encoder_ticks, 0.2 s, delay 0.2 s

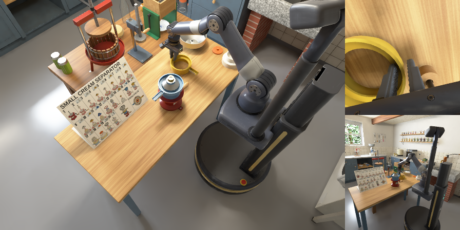R joints 1 59 61 1 59 89, 634 -7 48, 0 1 -100, 100 -1 0, 19. Torso joints 481. Base. Camera -66 838 1155, 33 -39 -86, -76 -65 1
2060,2722,2744,2057,2722,3064,19,481,0,0,2048

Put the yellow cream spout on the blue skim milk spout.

2059,2721,2745,2056,2723,3064,0,481,0,0,2048
